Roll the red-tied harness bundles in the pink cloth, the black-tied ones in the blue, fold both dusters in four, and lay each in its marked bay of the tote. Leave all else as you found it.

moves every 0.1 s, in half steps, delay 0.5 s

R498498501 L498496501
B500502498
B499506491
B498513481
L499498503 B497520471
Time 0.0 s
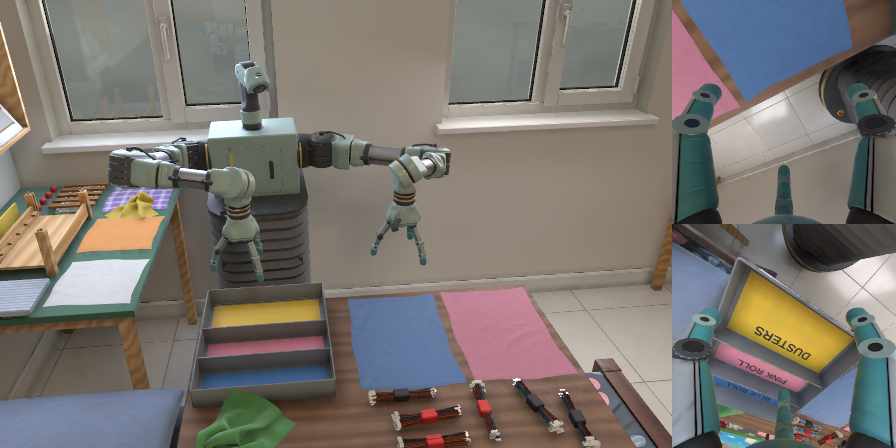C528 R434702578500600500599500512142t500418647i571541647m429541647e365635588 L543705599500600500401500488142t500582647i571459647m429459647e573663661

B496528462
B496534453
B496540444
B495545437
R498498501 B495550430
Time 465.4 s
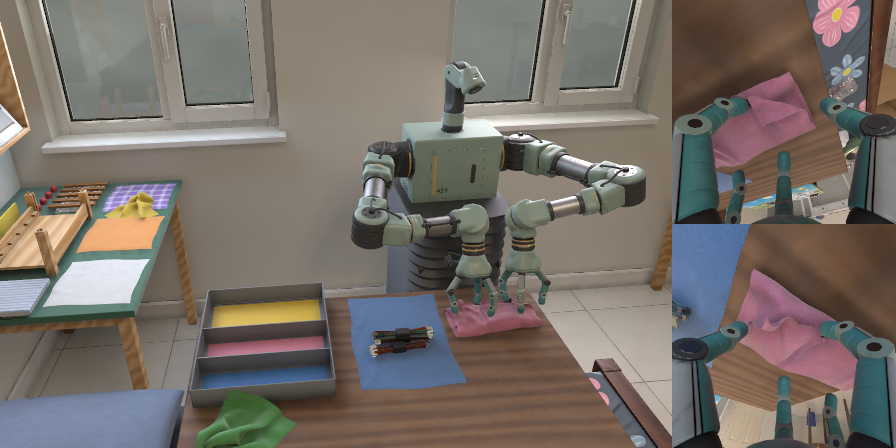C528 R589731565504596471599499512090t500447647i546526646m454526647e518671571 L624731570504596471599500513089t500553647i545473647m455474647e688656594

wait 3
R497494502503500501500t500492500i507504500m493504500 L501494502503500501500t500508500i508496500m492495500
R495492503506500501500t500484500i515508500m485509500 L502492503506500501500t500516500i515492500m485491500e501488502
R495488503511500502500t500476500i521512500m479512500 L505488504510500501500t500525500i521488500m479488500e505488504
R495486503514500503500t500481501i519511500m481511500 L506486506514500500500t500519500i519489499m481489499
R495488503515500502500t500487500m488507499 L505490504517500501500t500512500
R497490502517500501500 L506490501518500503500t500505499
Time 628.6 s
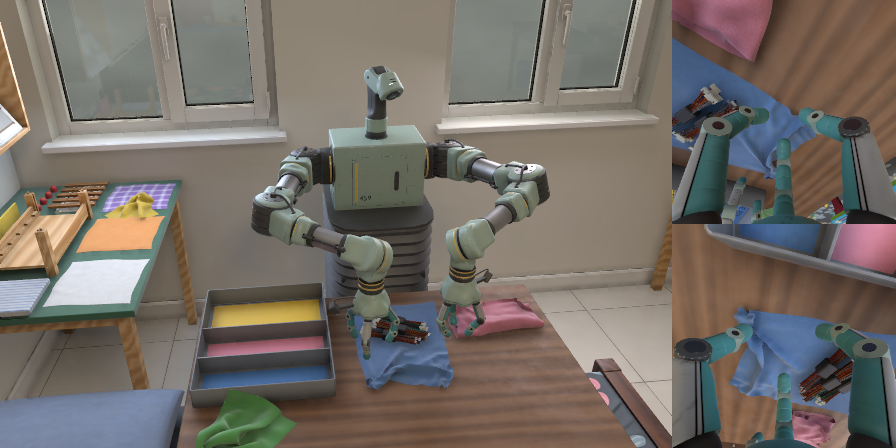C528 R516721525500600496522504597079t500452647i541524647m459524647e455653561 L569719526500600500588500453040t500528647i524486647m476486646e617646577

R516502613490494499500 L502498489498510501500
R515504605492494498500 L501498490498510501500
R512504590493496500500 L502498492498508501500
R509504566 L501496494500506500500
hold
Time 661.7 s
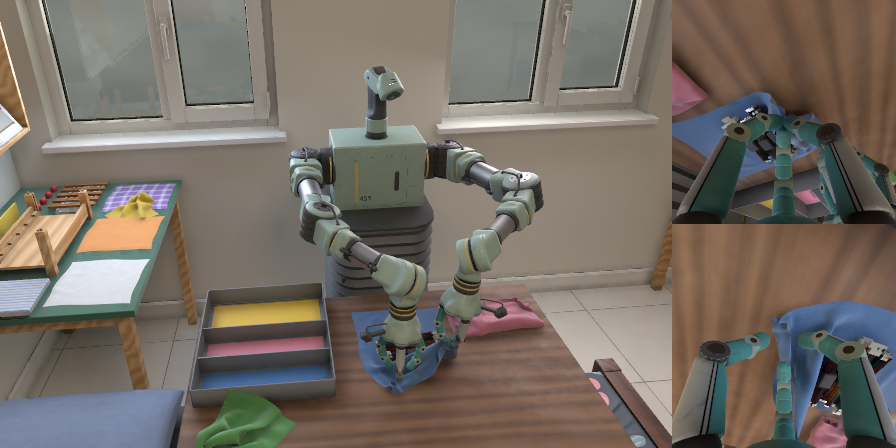C528 R533730502499600494511506599037t500473647i523514646m477513646e489662560 L564721517485599498516501401003t500508648i509495647m492495648e614651575

hold
hold
hold
L499496503
hold
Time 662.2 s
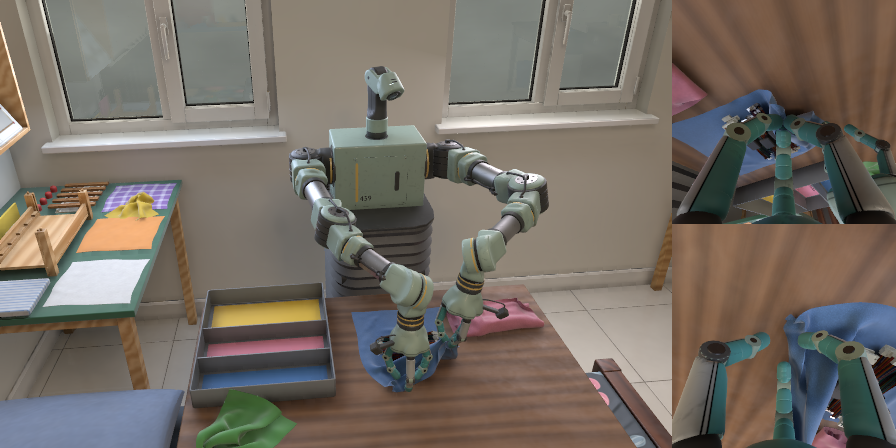C528 R537734500500600493503507600037t500473647i523514646m477513646e496666562 L564721518480598497515500401003t500508648i509495647m492495648e618652576

R495496508
R494496509
R494496509
hold
hold
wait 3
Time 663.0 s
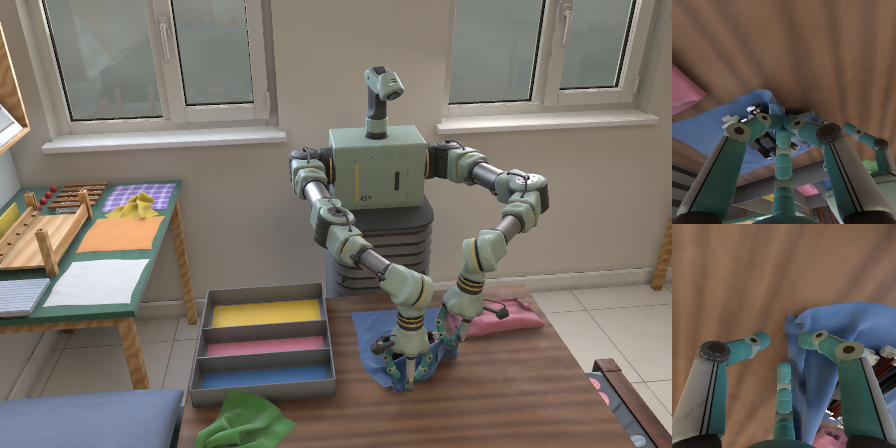C528 R536734501500600493503507600037t500473647i523514646m477513646e494665561 L564721518480598497515501401003t500508648i509495647m492495648e618652576

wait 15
R498500508500498500500
R500502512
R501506516503494501500
R500510519504494500500
R499512517504492500500
R500512514504494500500
R498510508
R499510506
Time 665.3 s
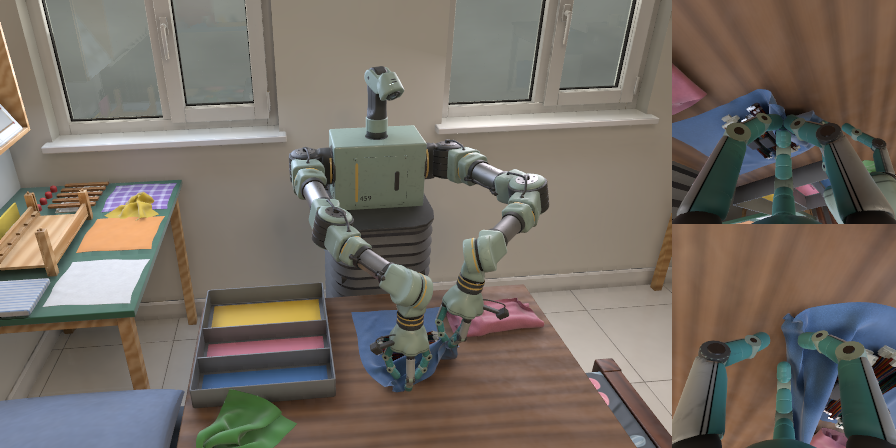C528 R537735502500600494502506600037t500473647i523514646m477513646e494666561 L564721518480598497515501401003t500508648i509495647m492495648e618652576

R498510504
R499510506
R497508507
R497506507
hold
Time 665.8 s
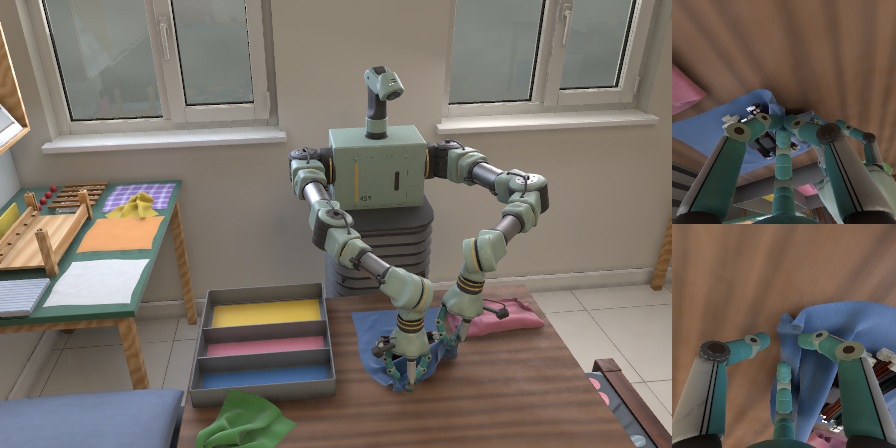C528 R537737503500600496499504600037t500473647i523514646m477513646e494667561 L564721518480598497515501401003t500508648i509495647m492495648e618652576

hold
hold
hold
Ri501500501
hold
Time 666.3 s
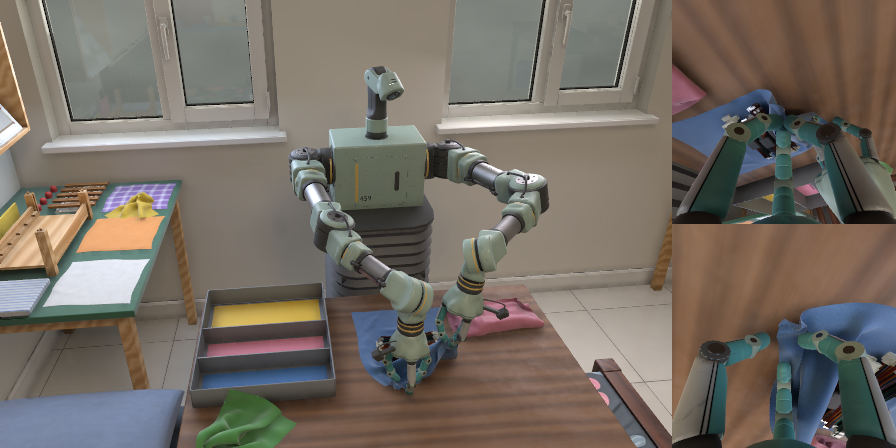C528 R537739503500600496499504600037t500473647i523513646m477513646e495668562 L564721518480598497515501401003t500508648i509495647m492495648e618652576

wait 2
R498500504i502500501
hold
Rt500505500i497498500m504498500
Ri496497500
Rt500505500m504498500
Rt500505500i496498500m504498500
Rt500505500i496498500m504498500
Rt500505500m504498500
Rt500505500i497498500m504498500
Rt500505500i497498500m504498500
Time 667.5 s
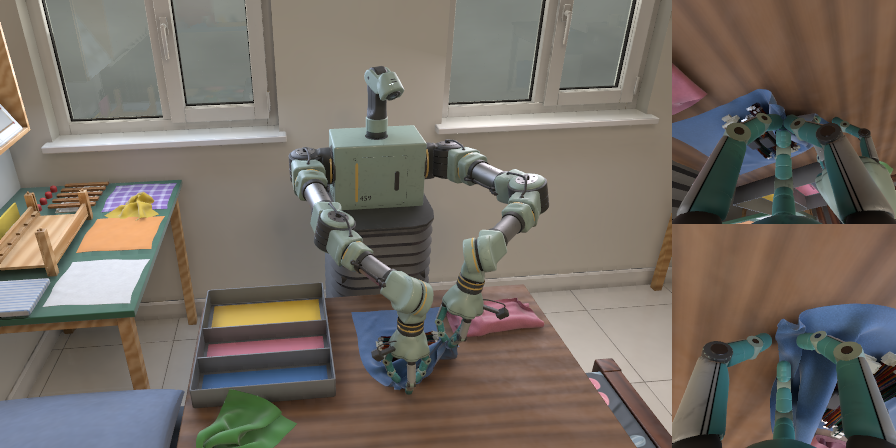C528 R537739503500600496499504600030t500477647i520512646m479512646e495669562 L564721518480598497515501401003t500508648i509495647m492495648e618653576

Rt500505500i497498500m504498500
Rt500505500i497498500m504498500
Rt500505500i497498500m504498500
Rt500505500i497498501
Rt500505500i497498501m504498501
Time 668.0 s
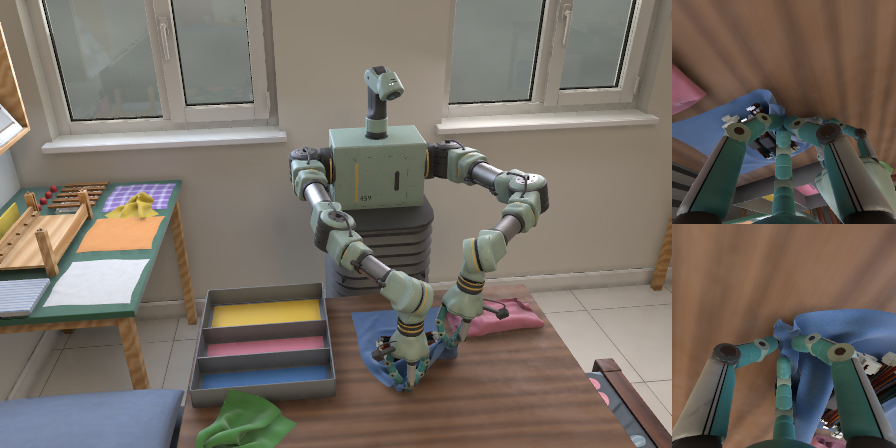C528 R537739503500600496499504600018t500484647i515509646m484509646e495669562 L564721518480598497515501401003t500508648i509495647m492495648e618653576

Rt500505500i496498500m504498500
Rt500506500i495498500m505497500
Rt500507499i495497499m506497499
Rt500505498i499499499m506497499
Rt500502498m506497499
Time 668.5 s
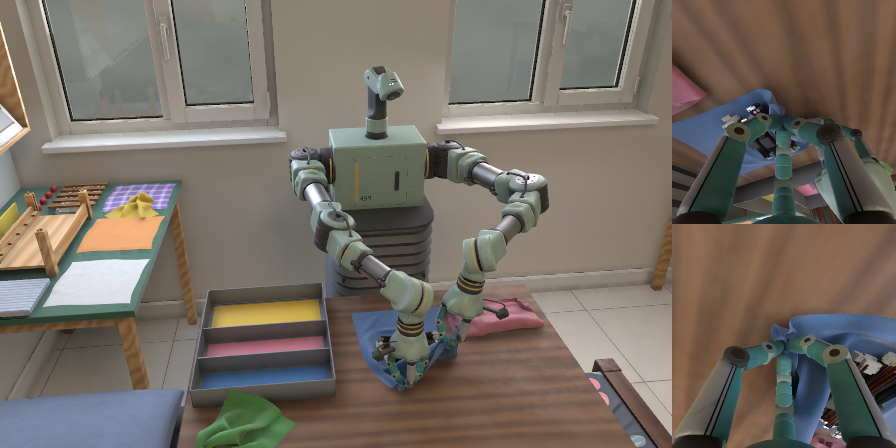C528 R537739503500600496499504600007t500492647i511506646m488507647e495668562 L564721518480598497515501401003t500508648i509495647m492495648e618653576

Rm506496499
Rm506496499
Rt500509496i492495496m509495495
Rt500518489i481489487m519489485
Rt500527482i471483477m529483473
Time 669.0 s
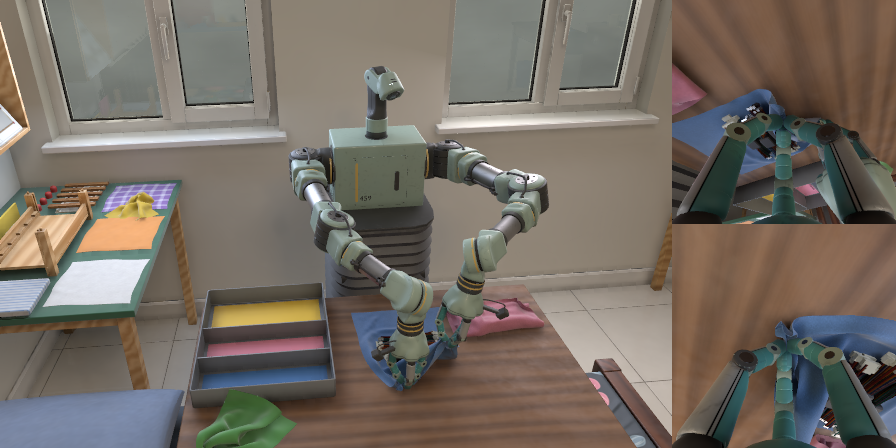C528 R537739503500600496499504600001t500495648i510507647m494504648e495668562 L564721518480598497515501401003t500508648i509495647m492495648e618653576

Rt500527481i470482475m530482472
Ri471482476
hold
hold
hold
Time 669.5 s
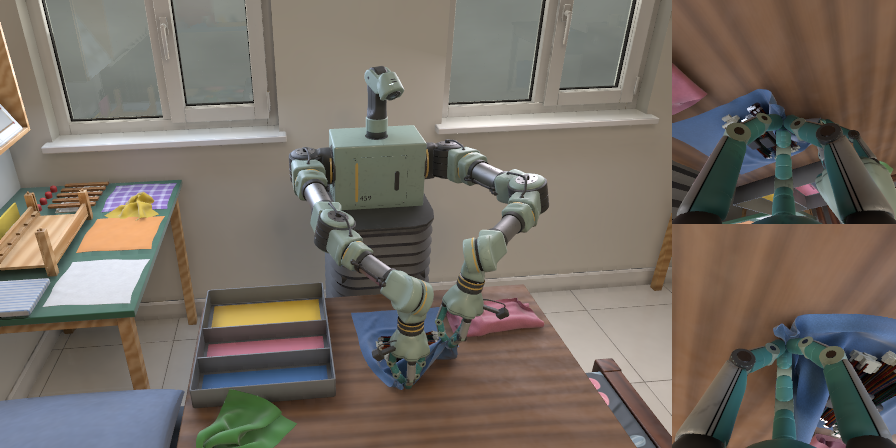C528 R537739503500600496499504600000t500495648i510506646m495504647e495668562 L564721518480598497515501401003t500508648i509495647m492495648e618653576

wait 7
R496498505
R494494506
R493486507
R491478508
R489472509
R488468510502500499500
R481466512
R476466515504500500500
R469466518504500500500
R467464519506500501500
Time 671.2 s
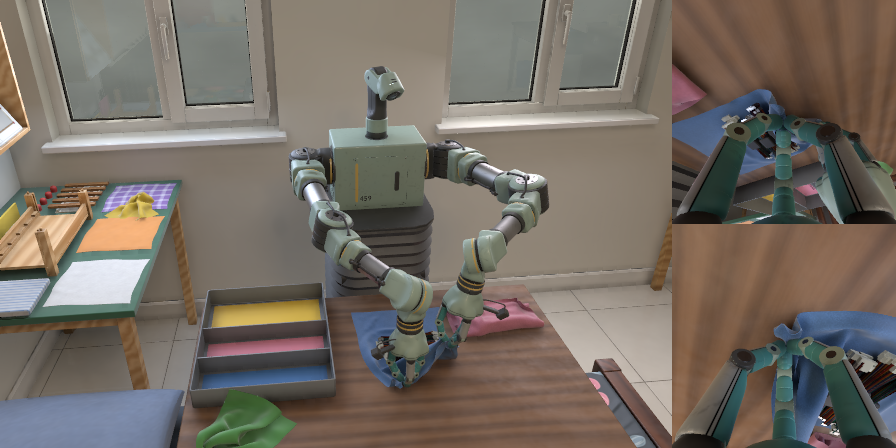C528 R536737504500600496499504600000t500495647i509506646m495504647e493667561 L564721518480598497515501401003t500508648i509495647m492495648e618652576

R467468519504500500500
R473474517504500500500
R481482512
hold
L499496503
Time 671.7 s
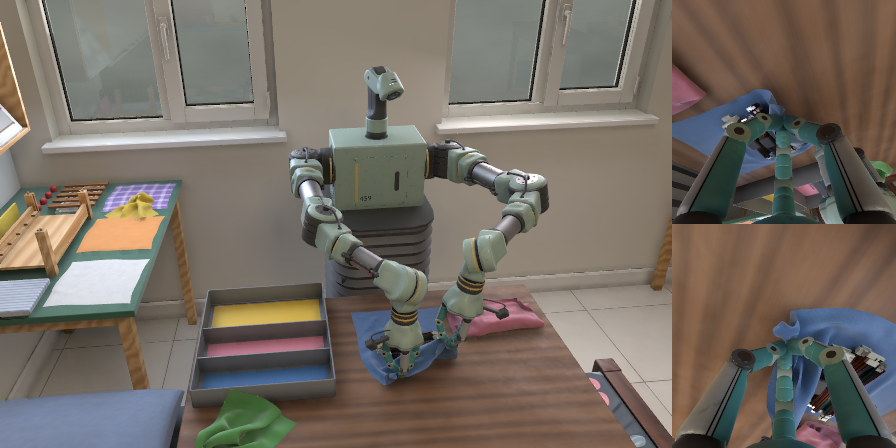C528 R531730506500600499498501600000t500495647i509506646m495504647e485662560 L564721518480598497515501401003t500508648i509495647m492495648e618652576

hold
hold
hold
hold
R498498504
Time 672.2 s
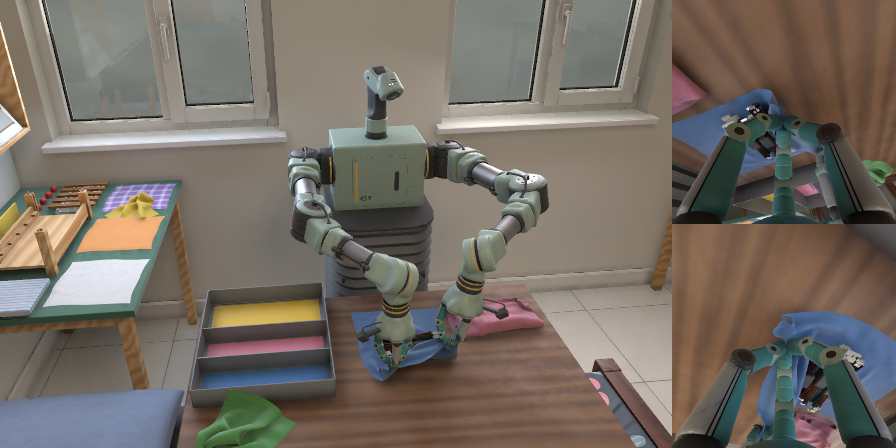C528 R529728507500600500499500600000t500495647i509506646m495504647e481660559 L564721518480598497515501401003t500508648i509495647m492495648e618652576

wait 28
R494492506 L499496503499500498500
R489486509497500499500 L498496504498500497500
R484478515494500499500 L499496506495500496500
R479474518493500500500 L497494507494500494500
R476472522490500499500 L497494509491498494500
R477472524490500499500 L498492511490498492500
R478474526490500499500 L499492513490498492500
R481476529490500499500 L500490514490498492500
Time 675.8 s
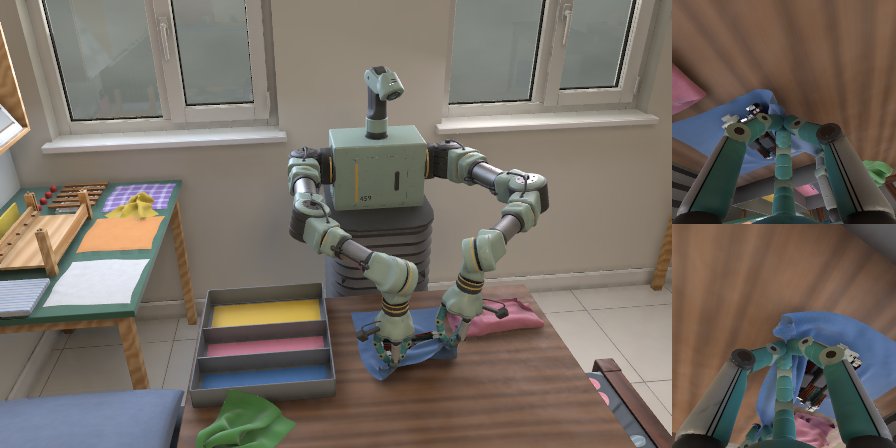C528 R528726508500600499498501600000t500495647i509506646m495503647e478659559 L564721519481598496515499401003t500508648i509495647m492495648e618652576

R480478532488500500500 L500490519490498492500
R481480533487500499500 L501490523489498490500
R483482537487500499500 L500490526487498491500
R484484539487500499500 L499488529487498491500
R488488536490500499500 L501490528490498492500
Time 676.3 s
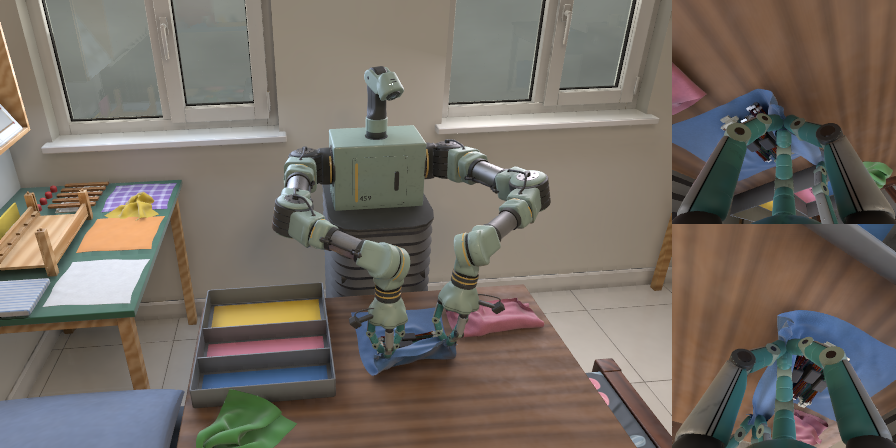C528 R524722513501600492498508600000t500495647i509506646m495503647e468655559 L563720520486598490516492402003t500508647i508495647m491495648e619650577

R491490530491500501500 L502490525493498493500
R491494520
hold
hold
hold
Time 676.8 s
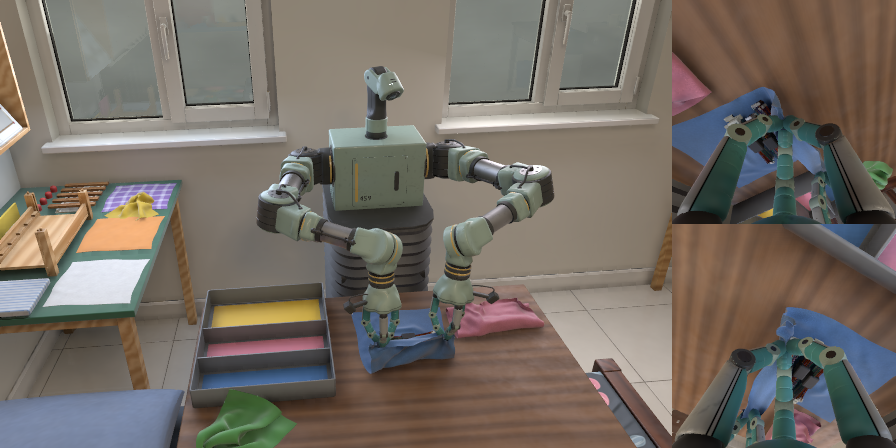C528 R523719519502599485498515599000t500495647i509506646m495503647e459652561 L562719524490598483516485403003t500507647i507495647m489496649e621647579

hold
R493498504499506498500 L505496504497492499500
R493496507496514498500 L504496507496484500500
R493496512494524494500 L503494512494472502500
R493496514491532494500 L502494515492464503500
R495498518489536490500 L503494519491458504500
R494498520489540490500 L501496521489454505500
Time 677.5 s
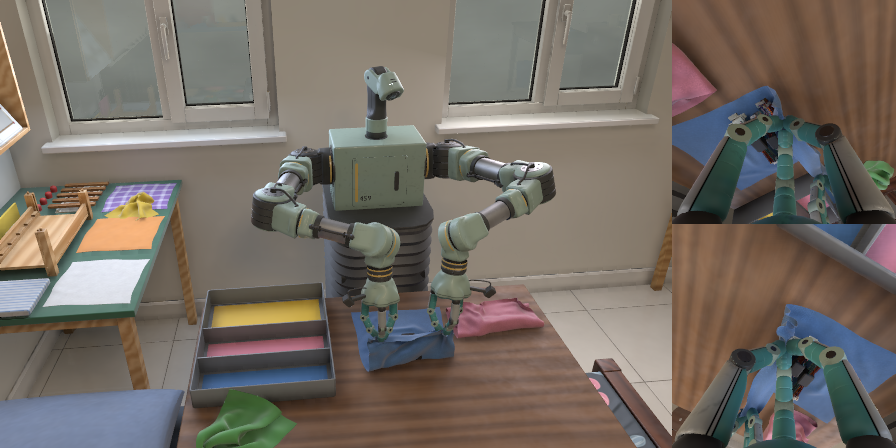C528 R522718521503598482499518598000t500495647i509506646m495503647e457652561 L562718526492598481517483403003t500507647i507495647m489496649e622646579

R495498522488540489500 L501496521490452506500
R495498522488542489500 L501496521490452506500
R495500522490542488500 L500498522490452506500i485511490
R495500522490542488500 L501498523490454506500
R495502522490542485500 L499500524489454509500e503504501
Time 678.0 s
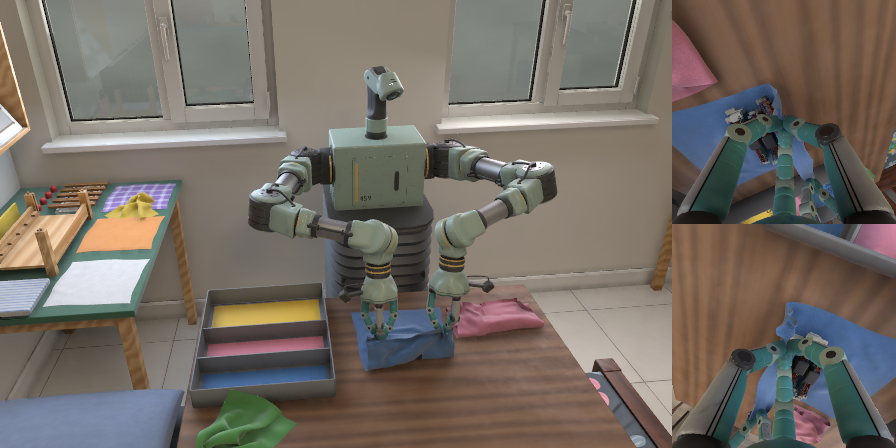C528 R522718523504597477516522596000t500495647i509506646m495503647e454653562 L562718528494597476535479409003t500507647i507495647m489496649e623646580

R495502525490540485500 L500502526488454510500
R495506525489540483500 L500504526488454510500
R496508527489540483500 L500508526488454510500
R496512527489542483500t500526482 L500510526489454512500
R496512527490540485500 L500512526489456512500
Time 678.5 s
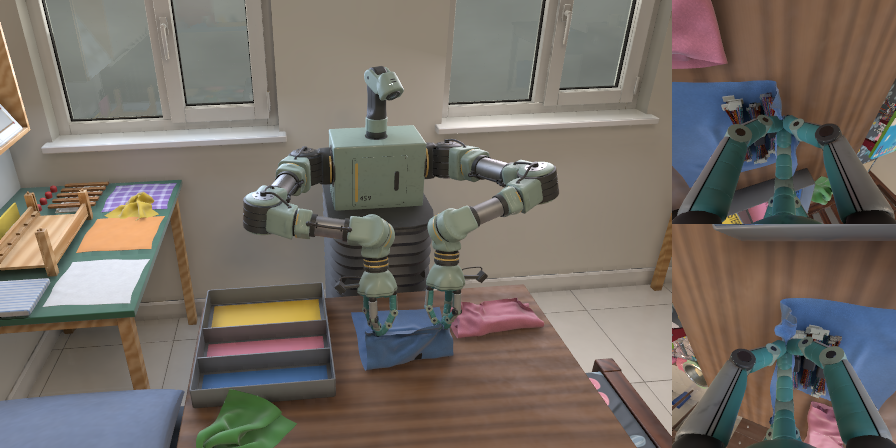C528 R522718527505595468545526585000t500495647i509506646m495504647e451655562 L562718532499594467564475427002t500507647i506494647m491494649e624646580

R495510522493534485500 L499510524490462511500
R496508519495528489500 L501506521491468508500
L500504514
R495502508498510497500
hold
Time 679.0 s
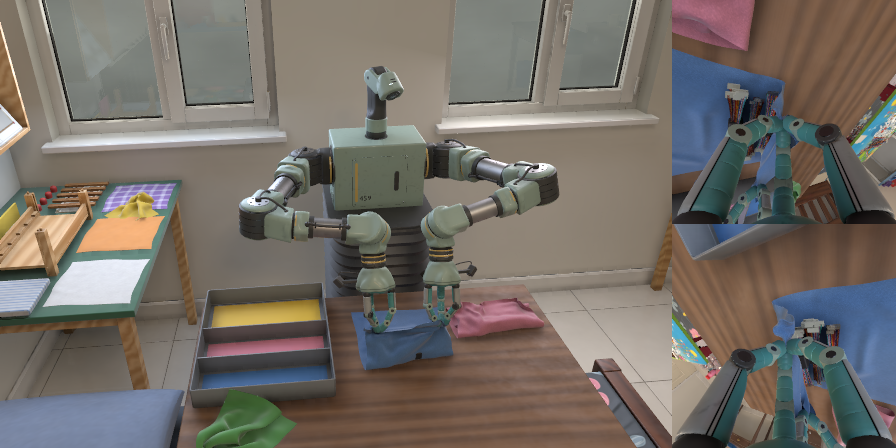C528 R521720531506592460569525568000t500495647i509506646m495504647e448660563 L561719536503592460584476451001t500507647i506494647m491493649e625649580

L502498503
hold
hold
R497504507500504500500 L502500506498496501500
R496508512501508497500 L501504509499492503500
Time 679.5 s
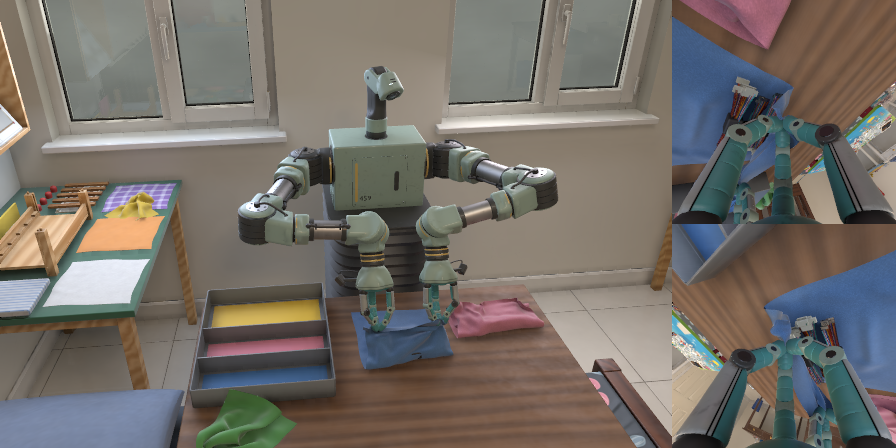C528 R521721533506590457577523559000t500495647i509506646m495504647e448662563 L561720538505590457590478464001t500507647i506494647m492493648e624650580

R496514519500514496500 L500510514497486507500
R493516523499520491500 L499514517497480509500
R495518525498522489500 L499518520495476510500
R495520525498524489500 L500520519495476510500
R495522525498522489500e501520502 L500522519497476509500
R495522522499522491500e500510500 L499522517497478509500
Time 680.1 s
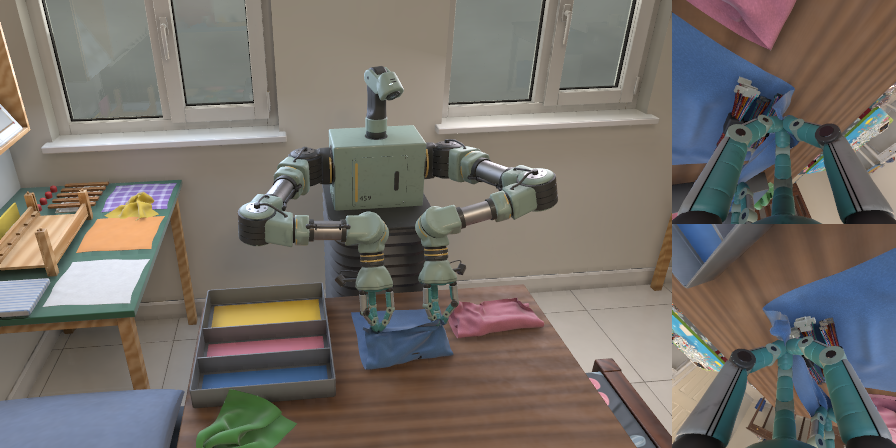C528 R521722535506590456580522556000t500495647i509506646m495504647e447663563 L561722539505590456592479467001t500507647i506494647m492493648e624651579

R496522519499520491500e500506500 L501522516498480508500
R495522518502518492500e503508501 L501522516498482508500
R496522517502518492500e503512501 L502522515498482508500
R495522515503516493500 L501522513498482508500
R496518512501514494500 L502518511500484507500
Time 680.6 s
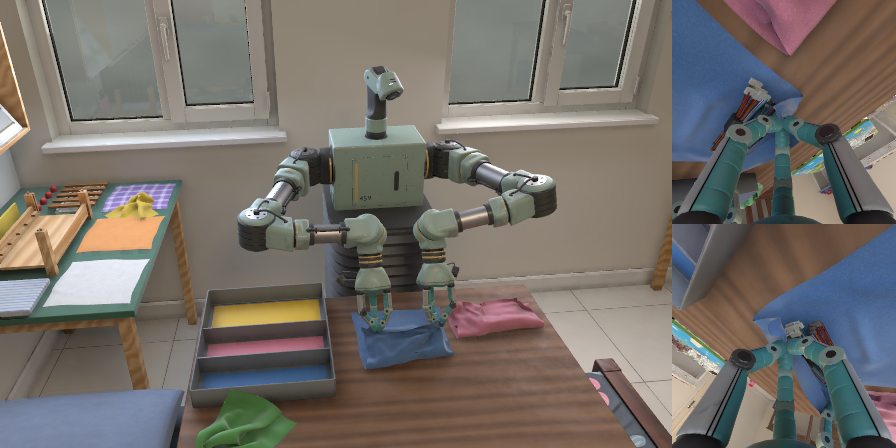C528 R520726539506589454589516543000t500495647i510506646m495505647e447667563 L560726542505589454597485482001t500507647i506494647m492493648e624656579

R497516509502512496500 L503514508499488506500
L502508506500492504500
L502504503
hold
hold
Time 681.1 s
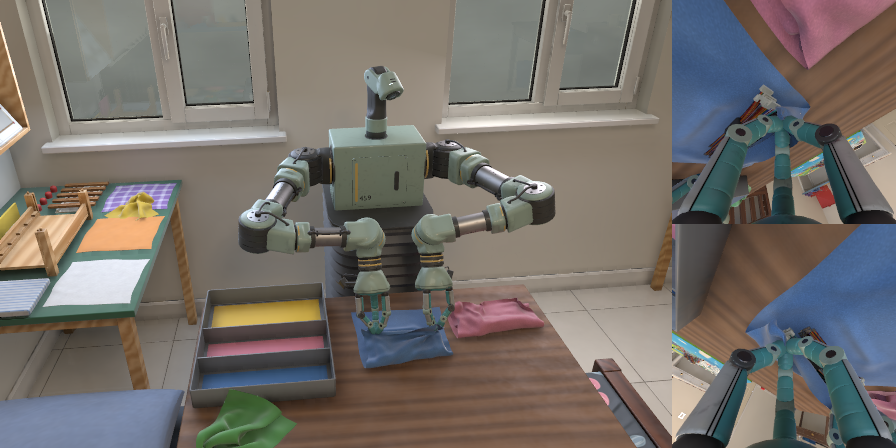C528 R520730541506589454593511534000t500495647i510505646m496505647e447668563 L560730544505589454599490492001t500507647i507494647m492493648e624661579

hold
Ri471484477m529481473 L502500503502498499500t500488493
R496500505t500517488i478488485m521486482 L503498505t500493495i490507493m512510491
R495498508t500500496i494497495m503496494 L503498508t500504498i501501498m501503496
R495498510504502502500t500487500i505503500m490504499 L504498509504498500500t500511500i509496500m492498498
R498498511506500501500t500486500i507505501m487506500 L500498512t500512500i510495500m491496499
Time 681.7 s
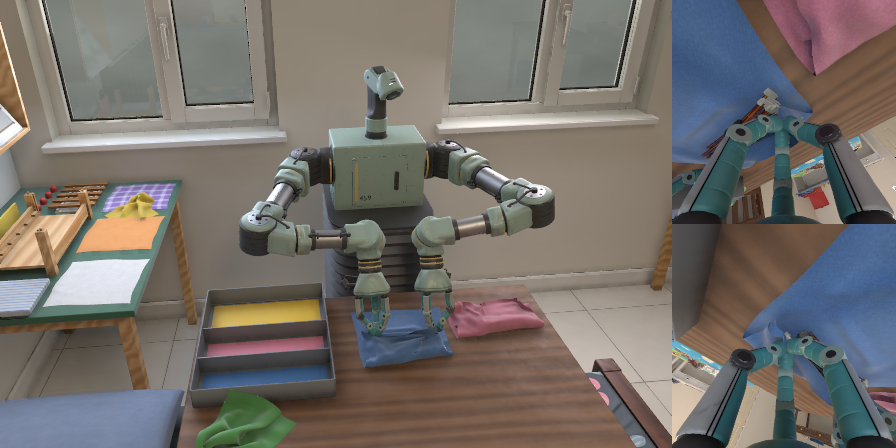C528 R520731541506589455594509531000t500495647i510505646m496505647e447670563 L560731545505589454600492494001t500507647i507495647m492493648e625662579

R500496512t500486501i508506502m487507501 L498496511506500501500i510495501m490495501
R501496509504500500500t500495500i505503501m493504501 L498496511i505498501m495498501
R498496508m498501501 Lt500501500i501499500m499499500
Ri499500500 L499496506503500501500
Rt500501500i499500500 Lt500499500i499500500m501500500
hold
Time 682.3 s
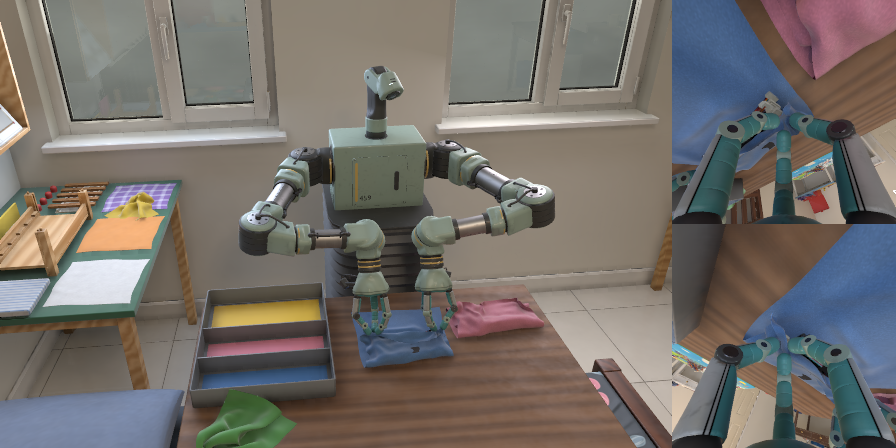C528 R520731543505590456595510531019t500481647i515509646m485509646e447669564 L560731546506590456600492495020t500519646i515491646m485491646e625662579

R501498502
hold
hold
hold
hold
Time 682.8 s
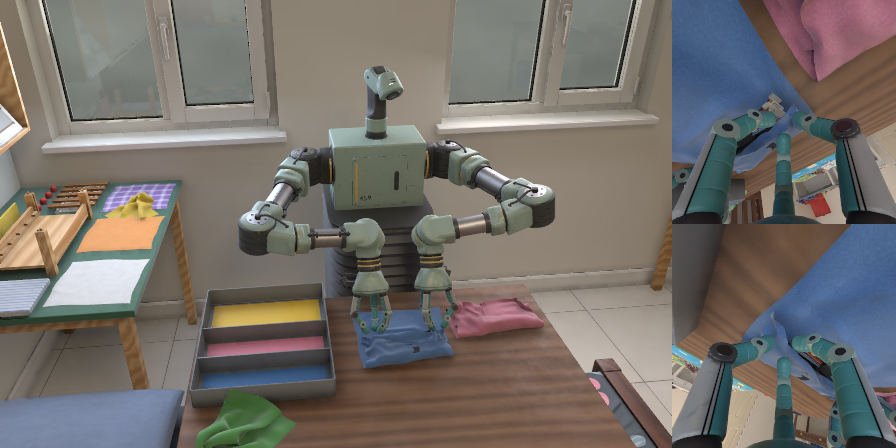C528 R519731544505590458595509531022t500481646i516510646m483510647e447669564 L560731547505591458600492495022t500519646i516490647m484490647e625662579

R503498501
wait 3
R500498500
hold
hold
R500498504501500502500 L499500506e496496498
R500500507503500501500 L499500510502500499500
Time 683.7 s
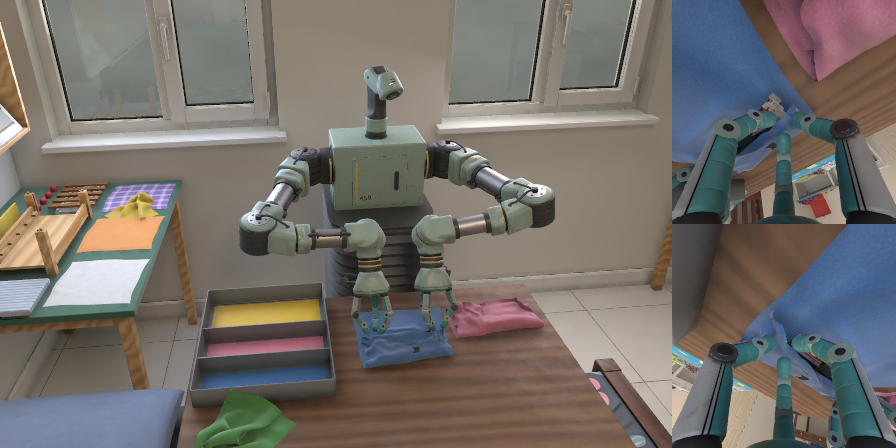C528 R520731543505590458595509531022t500481646i516510646m483510647e447670563 L560731547505591458600492495022t500519646i516490647m484490647e625662579

R499500513506500501500 L500500514504500500500
R496500517507502500500 L499500520507500500500
R497500521507502500500 L498500523507500500500
R496500524507502500500 L497500525507500500500
R497500525507500500500 L497500525507500500500
R497498528507500500500 L497498528508500502500
R496498531510502501500 L495498529508500502500
R496494531513504501500 L496494531511498502500
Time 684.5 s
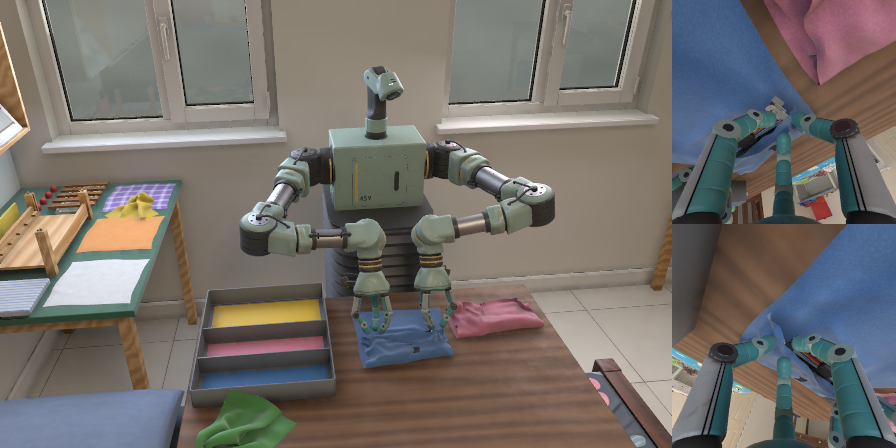C528 R520732545505592461595508531022t500481646i516510646m483510647e448670563 L560731549505592461600492495022t500519646i516490647m484490647e625661579

R496488531517508501500 L497488533517494504500
R496480534522510500500 L500480533522492505500
R496468534523512499500 L503470534525490505500
R495462537526512500500 L505462534525490505500
R494460532523510499500 L506460532522490505500
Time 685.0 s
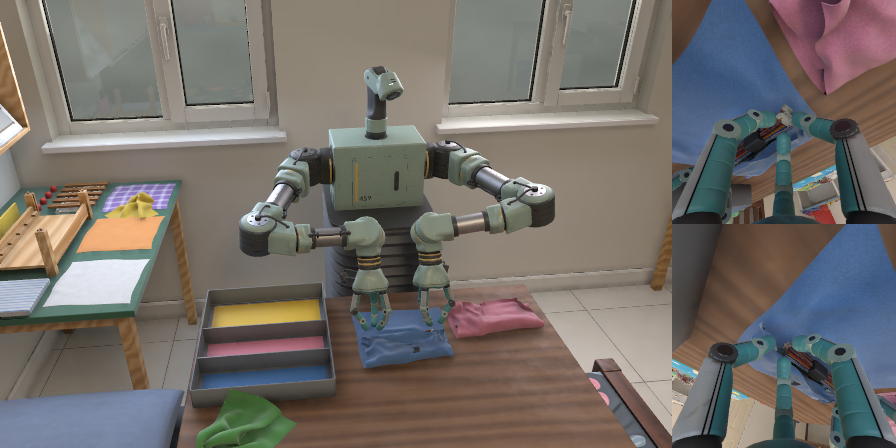C528 R519732550504594465595507531022t500481646i516510646m483510647e447670564 L559732554504594465600493494022t500519646i516490647m484490647e625662579

R494466528519508500500 L503466527518492505500
R496476519 L502476518
hold
R499494506
hold
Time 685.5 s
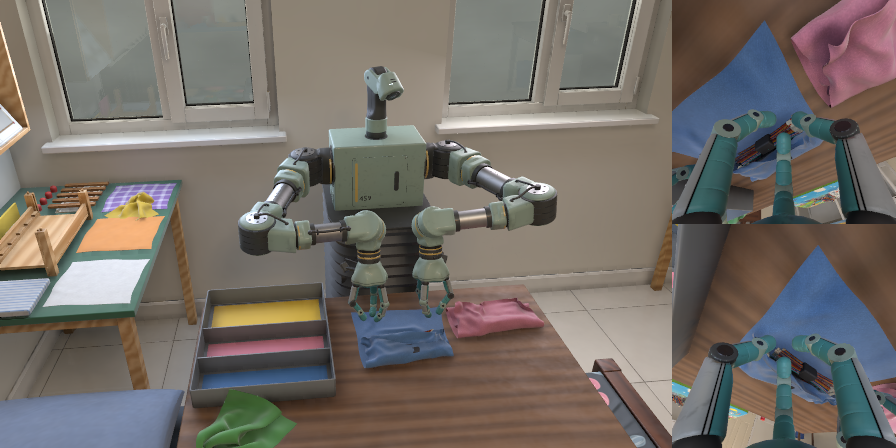C528 R518728557502598479597503525022t500481646i516510646m483510647e447668563 L559728560503598479600497499022t500519646i516490647m484490647e627660580

hold
hold
hold
L500500500
hold
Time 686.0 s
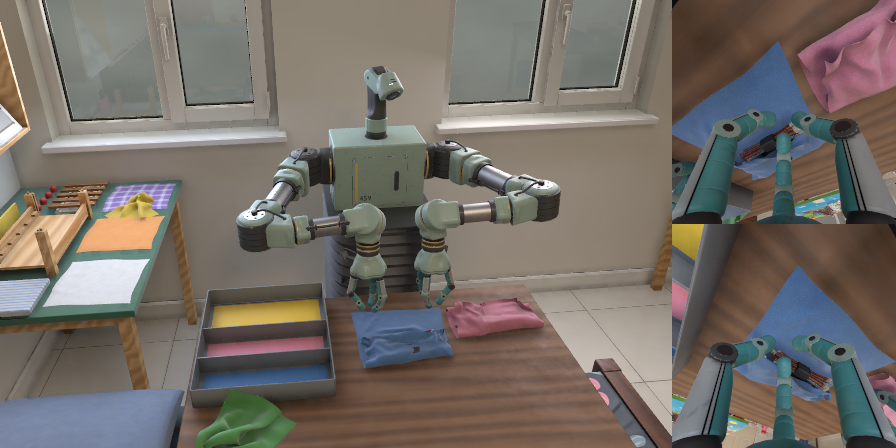C528 R518724559502599485597502522022t500481646i516510646m483510647e447667563 L560724563501599485600499502022t500519646i516490647m484490647e628659581

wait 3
Rt500492500i508504500m493504500 L492498488502492499500t500509500i508496500m492496500
R498498504503500501500t500491500 L483498470503484501500t500514500i512493500m488493500
R494498506503498501500 L472498445504472502500
R493498507 L463498427505464504500i507496500m493496500
R491498508503496501500 L462498418506456506500
R492498510503496501500 L462496418504452507500
R492498510504496500500 L468496421505452508500
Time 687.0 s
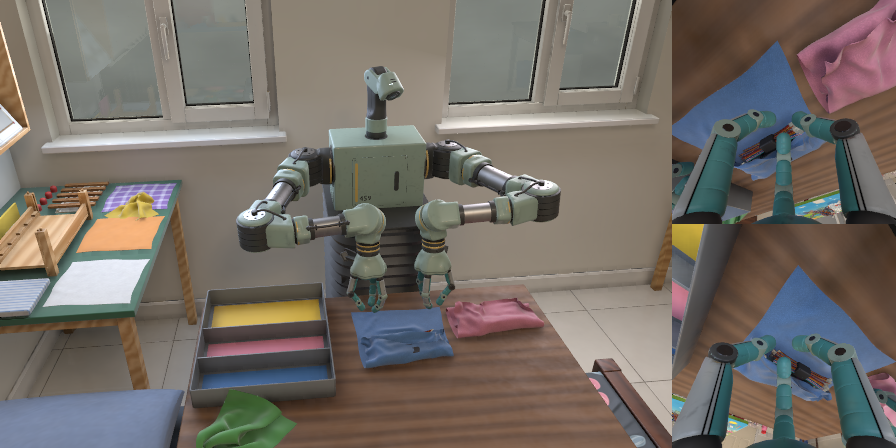C528 R518724560502599485597502522033t500475647i521512646m479512647e447667563 L559725562502599486600499505034t500526646i522488647m479487647e627659580

R494498509 L474498426504452507500
R494498509503496501500 L481502429506460506500
R494500509504496502500 L486506433505466504500
R492500510504496502500 L491512437507474503500
R492500510506496501500 L494518442504476502500
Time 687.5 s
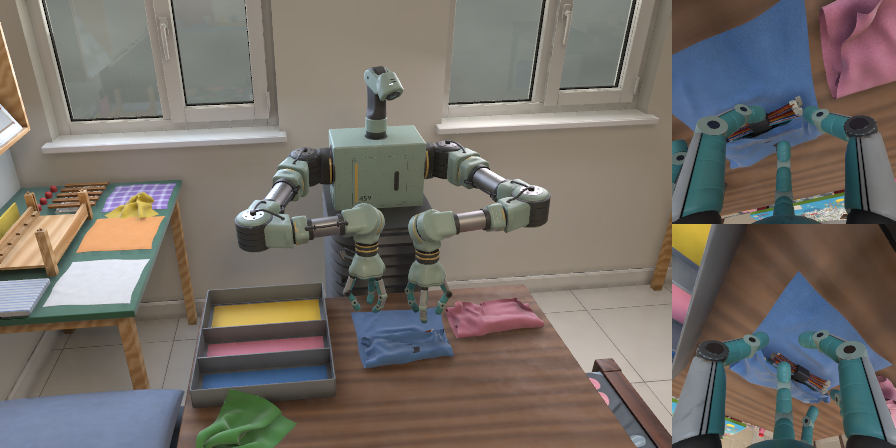C528 R516724561502599487597502525039t500472646i524514646m476514647e445667564 L552725547502599490595501532049t500533646i528484647m472483647e617662576

R494498509 L495524456504480502500
R494498509503496501500 L497526469504482502500
R494500509503496501500 L498524482503486501500
R494500509503496501500 L500524493
R494500509504496502500 L500520500
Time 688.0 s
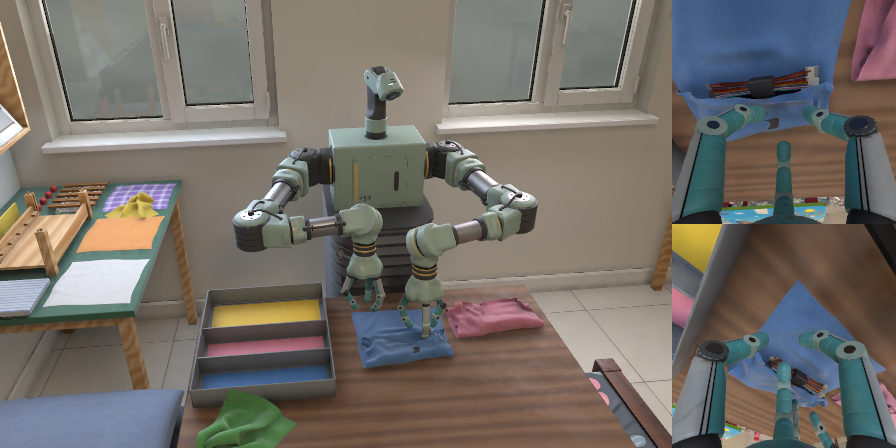C528 R515725562501599490596502527039t500472646i524514646m476514647e444667564 L549726533501600495585502553050t500533646i528484647m472483647e609664573

R494500509 L500516504
R495500510506496501500 L497508507
R495500510 L497502509
R495500510504496500500 L493500514
R495500508503496501500 L490498518
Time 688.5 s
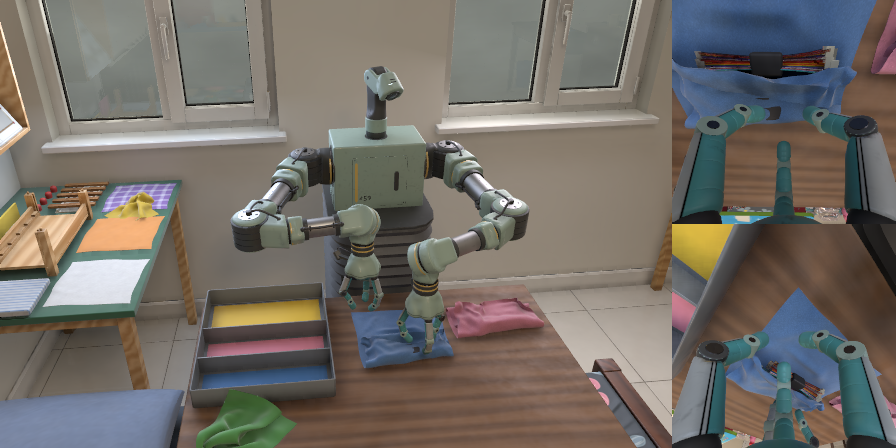C528 R513725564501600492596501529039t500472646i524514646m476514647e443668565 L549732529501600497580501561050t500533646i528484647m472483647e606668572

R495500508503494501500 L490498521
R497502509503494501500 L491496523
R497502509503494501500 L493498523
R495502510503494501500 L495498522
R497502509503494501500 L497498521
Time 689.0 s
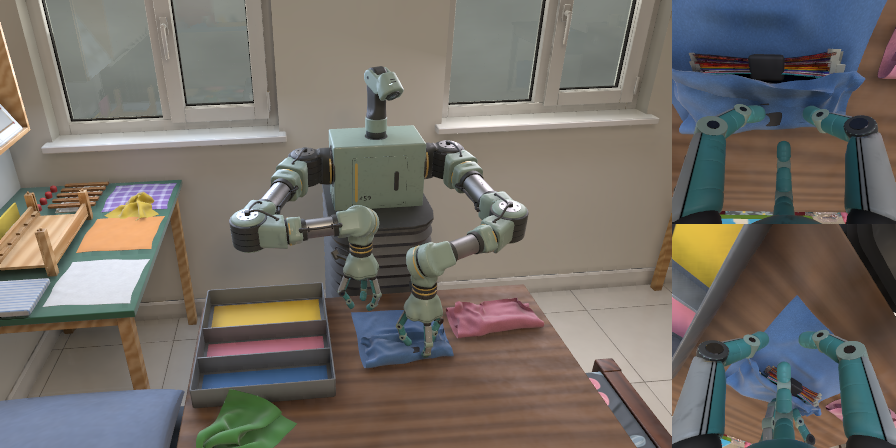C528 R512725565501600495595501532039t500472646i524514646m476514647e442668565 L548733531501600497580501561050t500533646i528484647m472483647e606669572

R497504509503494501500 L498496523
R497504509503494501500 L498496523
R497504509503494501500 L499498524
R495504508503494501500 L498498523
R495504508503494501500 L498498523
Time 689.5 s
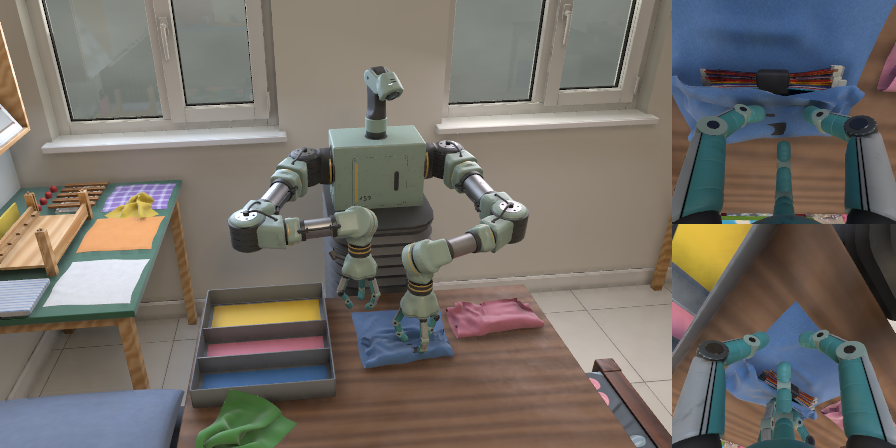C528 R511726567500600497594501535039t500472646i524514646m476514647e441668566 L546733534501600497580501561050t500533646i528484647m472483647e606669572

R495502508503494501500 L499498520
R497502507 L499498517
R499500506
L500496507
hold
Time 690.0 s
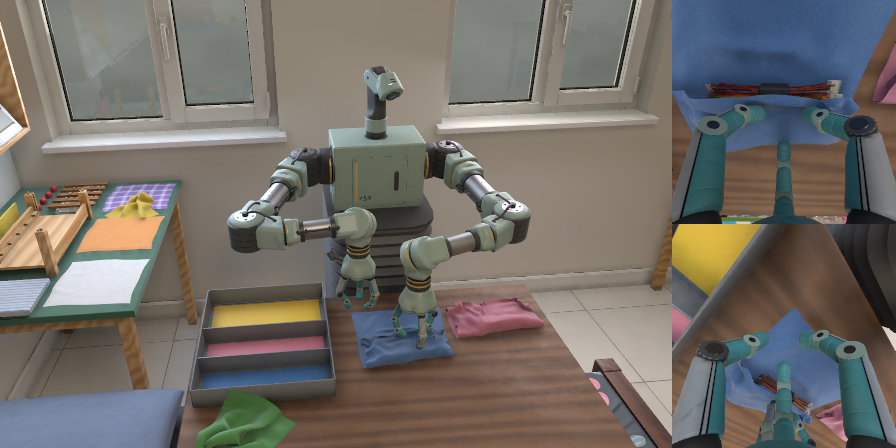C528 R510727568500600499592500539039t500472646i524514646m476514647e440669566 L546733538501600497580501561049t500533646i528484647m472483647e608670573

hold
hold
hold
L500498504
L500498507
